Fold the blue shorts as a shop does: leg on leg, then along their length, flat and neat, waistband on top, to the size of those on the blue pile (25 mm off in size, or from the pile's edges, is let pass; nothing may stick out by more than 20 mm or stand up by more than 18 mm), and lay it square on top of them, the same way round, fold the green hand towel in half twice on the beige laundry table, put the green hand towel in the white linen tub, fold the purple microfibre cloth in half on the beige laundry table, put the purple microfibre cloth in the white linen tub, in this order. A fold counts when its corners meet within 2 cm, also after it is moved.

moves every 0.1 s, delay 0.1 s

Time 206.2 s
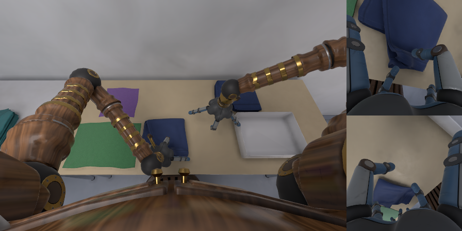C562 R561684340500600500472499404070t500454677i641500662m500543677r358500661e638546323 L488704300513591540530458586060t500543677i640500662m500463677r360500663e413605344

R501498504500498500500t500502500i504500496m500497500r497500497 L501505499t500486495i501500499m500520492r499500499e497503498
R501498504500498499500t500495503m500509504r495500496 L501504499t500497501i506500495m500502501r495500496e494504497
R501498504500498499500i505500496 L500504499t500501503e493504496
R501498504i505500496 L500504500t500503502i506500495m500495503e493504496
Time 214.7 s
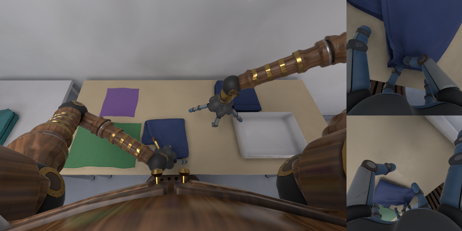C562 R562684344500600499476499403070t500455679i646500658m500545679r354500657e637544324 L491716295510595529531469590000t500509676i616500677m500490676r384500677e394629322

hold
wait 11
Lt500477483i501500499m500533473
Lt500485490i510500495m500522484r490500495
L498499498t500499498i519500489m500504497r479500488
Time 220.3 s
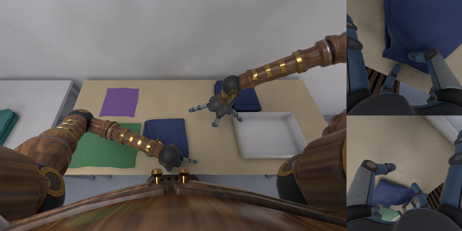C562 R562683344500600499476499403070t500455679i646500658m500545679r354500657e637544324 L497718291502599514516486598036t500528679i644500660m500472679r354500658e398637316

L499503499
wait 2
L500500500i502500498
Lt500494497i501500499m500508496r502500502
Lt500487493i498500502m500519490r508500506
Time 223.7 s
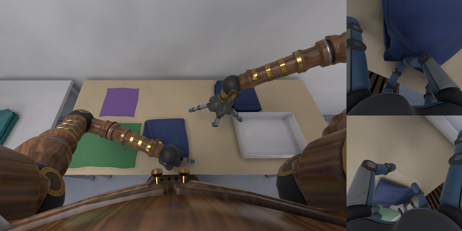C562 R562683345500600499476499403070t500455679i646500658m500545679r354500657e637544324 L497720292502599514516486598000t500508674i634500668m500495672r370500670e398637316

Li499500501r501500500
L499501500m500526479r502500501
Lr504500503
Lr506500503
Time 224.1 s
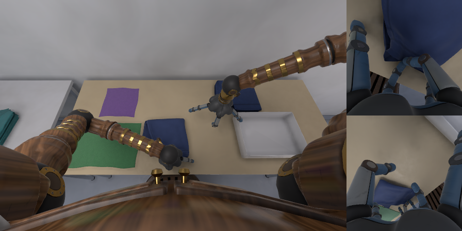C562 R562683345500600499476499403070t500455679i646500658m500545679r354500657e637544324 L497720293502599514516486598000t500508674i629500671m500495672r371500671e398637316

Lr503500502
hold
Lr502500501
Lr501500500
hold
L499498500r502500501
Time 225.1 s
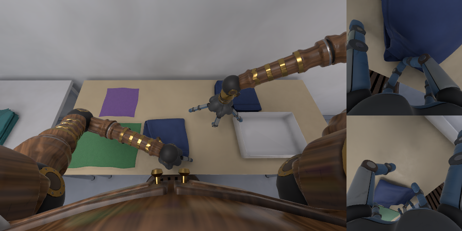C562 R562683345500600499476499403070t500455679i646500658m500545679r354500657e637544324 L497717293502599514516486598000t500508674i629500671m500495672r380500675e398636317

L499480507
L498482508500499500500
L498484509r501500500
L499488507500499500500r501500500
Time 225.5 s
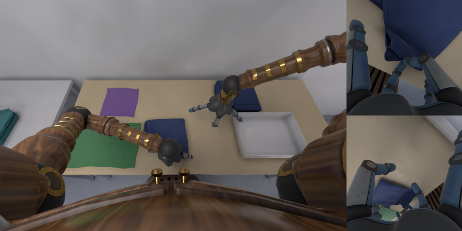C562 R562683345500600499476499403070t500455679i646500658m500545679r354500657e637544324 L496708297502599514516486598000t500508674i629500671m500495672r381500676e396633319

L499493503r502500500
Lr502500501
L499500499t500509505i504500497m500488507r494500497
Lt500504505i517500487m500492507r471500481
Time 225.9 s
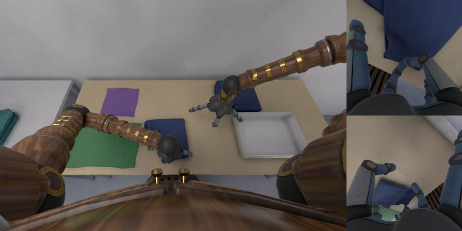C562 R562684344500600499476499403070t500455679i646500658m500545679r354500657e637544324 L496705299502599514515486598000t500508674i629500671m500495671r383500677e396632320

Lm500494506
Lt500498502m500499503r481500486
Lt500495500m500503501
Lt500495500m500504500
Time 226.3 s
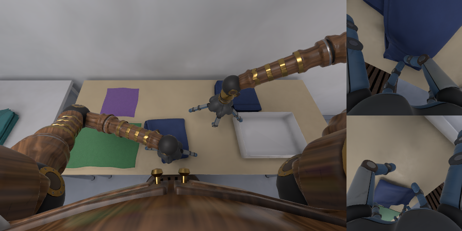C562 R562683344500600499476499403070t500455679i646500658m500545679r354500657e637544324 L496705299502599514515486598005t500512679i643500660m500488679r356500659e396632320

Lt500495500m500505500
Lt500493496i501500499m500511494r501500501
Lt500486491i500500499m500520487r504500504
L499501498499500500500t500491493m500515490r503500503
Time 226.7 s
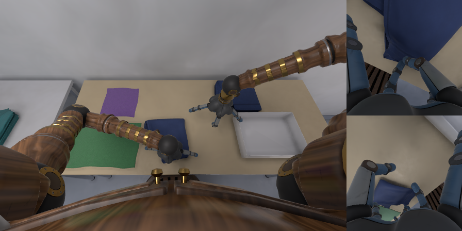C562 R562683344500600499476499403070t500455679i646500658m500545679r354500657e637544324 L496705299502599514515486598000t500507679i644500660m500491679r355500658e396632320

L500503497498500500500t500498497i504500497m500505496r501500500
L500504497498500500500t500509500i505500496m500492500r498500498
L500504497498500500500t500505501m500495501r495500496
L500504497497500500500t500509501i503500497m500491501r497500497
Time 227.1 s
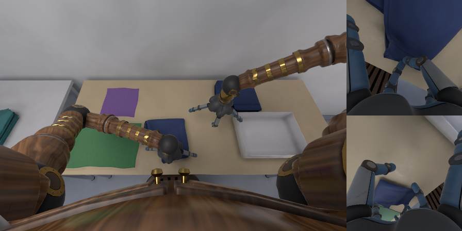C562 R562683344500600499476499403070t500455679i646500658m500545679r354500657e637544324 L497706298502599512515488598000t500509677i643500661m500491677r359500662e396633319

L500505496497501500500t500505501m500495501r496500496
L499506496497501500500t500508500m500491500r498500498
L499507497497500500500t500503500m500497500
L500507497497500500500t500506500m500493500
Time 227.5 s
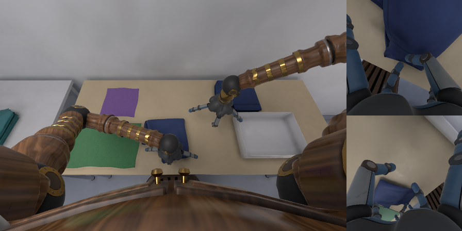C562 R562683344500600499476499403070t500455679i646500658m500545679r354500657e637544324 L497709296502600507516493598016t500518679i645500658m500483678r355500658e396633319

L500507497497501501500t500502500m500497500e500503497
L499507498497501501500t500507500m500492500
L499508498497500500500t500503500m500497500
L500508498498500500500t500507500m500493501
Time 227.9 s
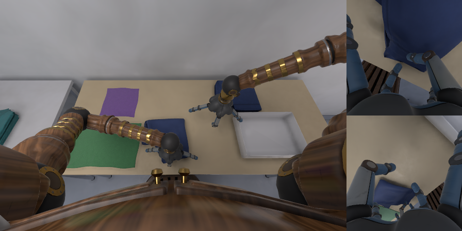C562 R562684344500600499476499403070t500455679i646500658m500545679r354500657e637544324 L497712296500600503517497599028t500524679i646500658m500477678r354500657e396634318

L500508498499500500500t500503500m500497501
L499508499t500507500m500492500
L499508499t500506500
L499508499m500495500
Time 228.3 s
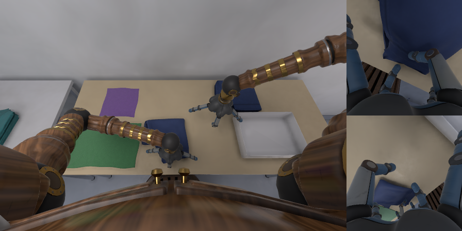C562 R562684344500600499476499403070t500455679i646500658m500545679r354500657e637544324 L497716295500600500517500599040t500530679i646500658m500470679r354500657e396635317

L499507499
L499507499
L499506499
L499504499
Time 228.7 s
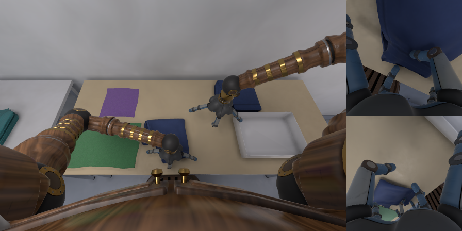C562 R562684344500600499476499403070t500455679i646500658m500545679r354500657e637544324 L497720295500600500517500599049t500534678i646500658m500466679r354500657e396635317

hold
hold
Lt500494498i498500502m500512495r503500502
Lt500486494i492500506m500524489r507500506
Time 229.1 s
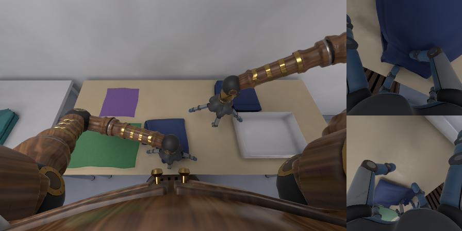C562 R562684345500600499476499403070t500455679i646500658m500545679r354500657e637544324 L497720295501600501516499599048t500533678i646500658m500466679r354500657e396636317

Lt500479489m500532482r508500506
Lt500485493i492500506m500521489r508500506
Lt500496499i492500506m500505499r508500506
Lt500504505i492500505m500493507r508500505
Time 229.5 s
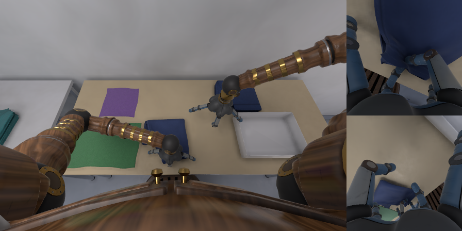C562 R562684344500600499476499403070t500455679i646500658m500545679r354500657e637544324 L497721295500600501517499599003t500516669i637500664m500494665r363500664e396636316

Lt500504504i493500504m500492507r507500504
Lt500503502i500500501m500491506r501500500
Lt500506503i509500494m500488506r491500494
Lt500511505i515500489m500486506r485500490
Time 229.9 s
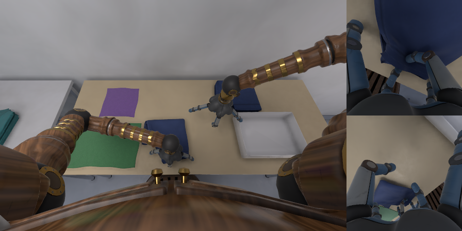C562 R562684345500600499476499403070t500455679i646500658m500545679r354500657e637544324 L497721295500600500517499599013t500519673i630500669m500485673r371500669e396636317

Lt500512505i513500490m500488504r490500493
Lt500512505m500493502r493500494
Lt500511505m500496501
Lt500505503m500501500
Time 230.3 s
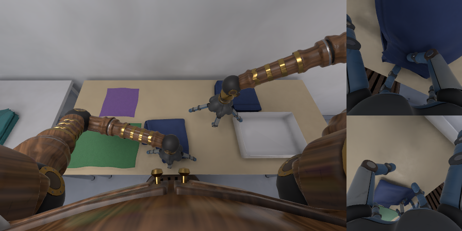C562 R562684345500600499476499403070t500455679i646500658m500545679r354500657e637544324 L497720295500600501517499599033t500524676i646500658m500472678r357500660e396636317

L499502500t500495499i498500502m500514494r503500503
Lt500487494i495500504m500526486r506500505
Lt500483491i491500507m500529483r508500506
Lt500483490i492500506m500524484r508500506
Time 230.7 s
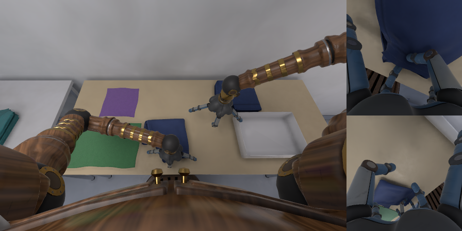C562 R562684345500600499476499403070t500455679i646500658m500545679r354500657e637544324 L497720295500600501516499599016t500520674i643500661m500484673r358500661e396636317

Lt500489494i492500506m500513492r508500506
Lt500487492i492500505m500516489r508500505
Lt500485491i492500505m500518489r508500505
Lt500482491i492500505m500518490r508500505
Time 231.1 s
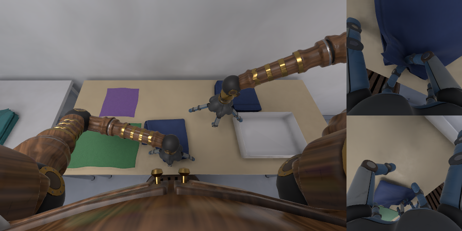C562 R562684344500600499476499403070t500455679i646500658m500545679r354500657e637544324 L497721295500600501516499599001t500514673i632500668m500494667r368500668e396636316

Lt500484493i492500505m500514494r508500505
Lt500485493i491500505m501513494r509500505
Lt500487495i494500503m501510497r509500504
Lt500489495m500509497r507500503
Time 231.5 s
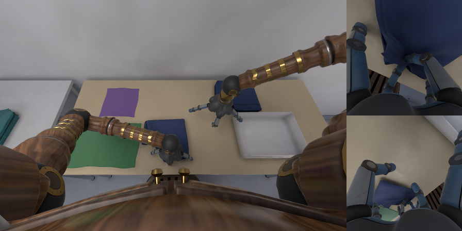C562 R562684344500600499476499403070t500455679i646500658m500545679r354500657e637544324 L497720295500600501516499599000t500514676i622500675m500494671r378500674e396636317

Lt500490495i497500501m500509497
Lt500484490i498500500m501518489r499500500
Lt500476484m501529478
Lt500475483m501530476r499500500
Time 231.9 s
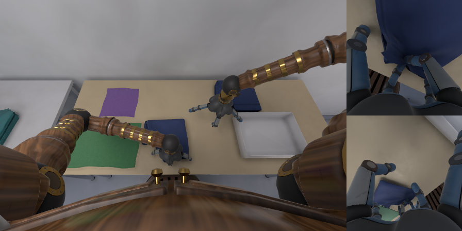C562 R562684345500600499476499403070t500455679i646500658m500545679r354500657e637544324 L497720295500600501516499599000t500513677i617500676m499493674r384500676e396636317

Lt500475482i499500501r501500501
Lm501531475r502500501
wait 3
L498497500
L498490501
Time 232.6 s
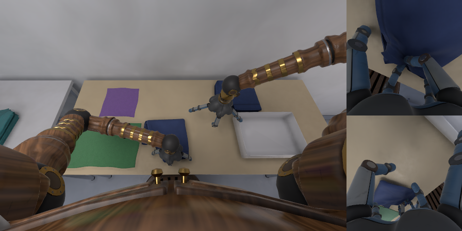C562 R562684345500600499476499403070t500455679i646500658m500545679r354500657e637544324 L497720295500600501516499599000t500512677i616500677m499493674r384500677e396636317

L498484502501500500500e497497502
L498480502502500500500e497496502
L499479504502500500500e498495504
L499479506502499499500
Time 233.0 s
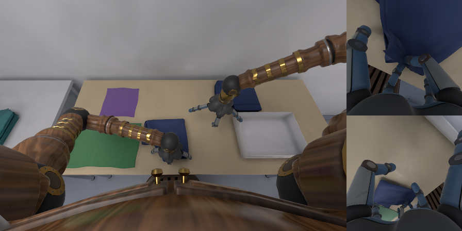C562 R562683344500600499476499403070t500455679i646500658m500545679r354500657e637544324 L496714296501600502516498599000t500512677i616500677m499493674r384500677e395634317

L499482507502499499500
L498486506502499500500
L499492503
hold
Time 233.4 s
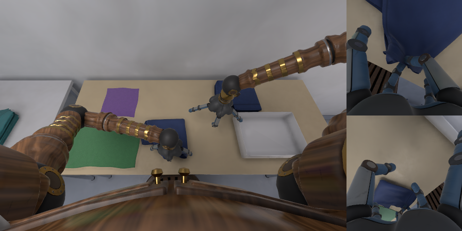C562 R562683344500600499476499403070t500455679i646500658m500545679r354500657e637544324 L496706299501600505515495599000t500512677i616500677m499493674r384500677e394632319

hold
L499500499
R500499499 L499498500
R503499500e505504496 L498490504501499500500
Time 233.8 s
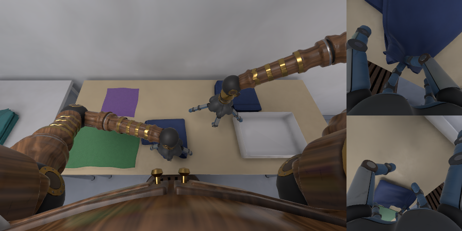C562 R562683344500600499476499403070t500455679i646500658m500545679r354500657e637544324 L496705300501600505515495599000t500512677i616500677m499493674r384500677e395632319

R507499501e511508491 L498481508
R512500501e516510486 L499476512500498500500
R516500502e514507486 L498474515500498500500
R517500502e510499489 L498473517500498500500
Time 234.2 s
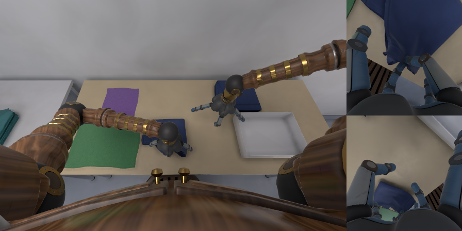C562 R567683345500600499476499403070t500455679i646500658m500545679r354500657e642546320 L496697304501600505513495599000t500512677i616500677m499493674r384500677e394629321

R517499502 L497473520500497500500
R517499502 L497473522500497500500
R516499502 L496472526500498500500
R513499501 L496472530500498500500e496469520
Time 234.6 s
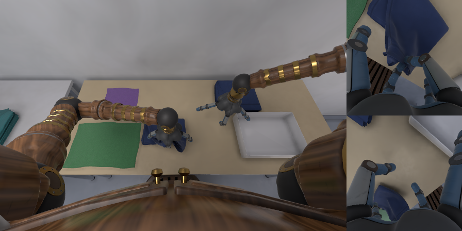C562 R575684346500600499476499403070t500455679i646500658m500545679r354500657e646545315 L495685314501600505509495599000t500512677i616500677m500493674r384500677e392625324

R510499501 L497473532499497500500e496465522
R505499500 L497475535499497500500
L495477537499498500500
L495478539499498500500
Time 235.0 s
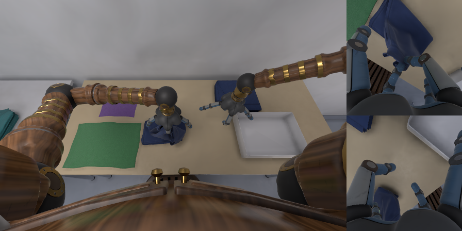C562 R578684347500600499476499403070t500455679i646500658m500545679r354500657e647544312 L494673329501600504505496600000t500512677i616500677m500493674r384500677e390613331

L495479541499497500500
L495482542499497500500
L495485543499497500500
L496490543498497500500
